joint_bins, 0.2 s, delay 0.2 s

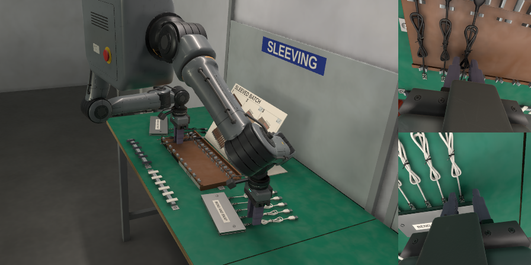R joints -6 60 -30 110 -65 -40 125, 259 -357 39, 0 0 -100, -30 -95 0, 30. L joints -18 -1 2 112 -14 -94 3, 327 235 57, 0 1 -100, -16 -99 -1, 20. Torso joints 559. Base. Camera -497 -1113 809, 52 75 -41, 83 -55 4

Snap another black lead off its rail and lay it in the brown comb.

128 128 128 128 128 128 128 83 128 129 127 125 128 131 129 96 128 128 128 128
